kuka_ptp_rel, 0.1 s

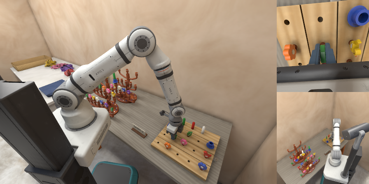R joints 78 54 107 1 19 -140, 165 -496 24, 1 -1 -100, 88 -48 1, 11. Torso joints 594. Base. Camera -350 -426 667, 82 20 -53, 19 -98 -8

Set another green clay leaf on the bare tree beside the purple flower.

PTP_REL {A1 0.00, A2 -1.20, A3 0.51, A4 -0.01, A5 0.67, A6 0.01}
GRIP(0.4)
